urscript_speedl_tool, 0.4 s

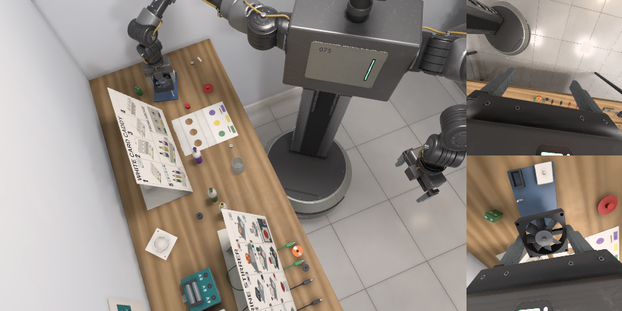R -375 1222 921, 1 100 0, 98 -1 19, 79. L 465 1011 368, 0 100 0, 33 0 -95, 110. Base. Camera 1338, -5 91 42, 100 6 0

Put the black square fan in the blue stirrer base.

speedl(in_tool([0.048, -0.025, 0.061, 0.01, 0.00, 0.12]), a=5) # right
rq_move(90) # right
speedl(in_tool([0.000, -0.001, 0.000, 0.00, 0.00, 0.00]), a=5) # left
rq_move(0) # left
set_base([0.000, 0.000, 0.000])
